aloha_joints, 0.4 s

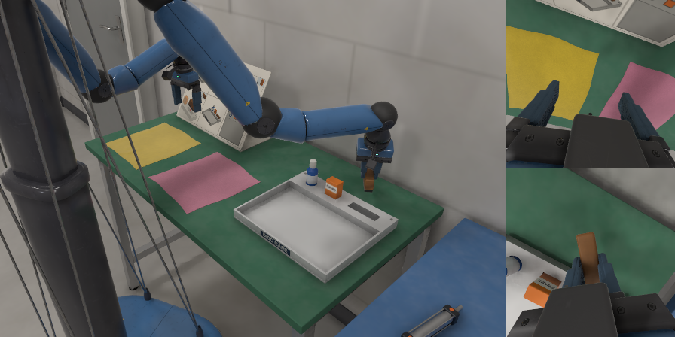R joints 54 27 64 16 -84 -68, 447 -616 91, 29 6 -96, 24 -97 1, 25. L joints -21 23 86 0 -109 3, 533 42 167, 0 0 -100, -32 -95 0, 94. Torso joints 780. Base. Camera -649 -714 766, 78 33 -53, 39 -92 -1
[-0.365, 0.393, 1.507, 0.002, -1.902, 0.044, 1.00, 0.941, 0.465, 1.121, 0.275, -1.468, -1.194, 0.27, 0.780, 0.000, 0.000, 0.000]

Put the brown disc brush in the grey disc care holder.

[-0.288, 0.353, 1.525, 0.004, -1.881, -0.313, 1.00, 1.011, 0.476, 1.105, 0.299, -1.568, -1.530, 0.18, 0.780, 0.000, 0.000, 0.000]
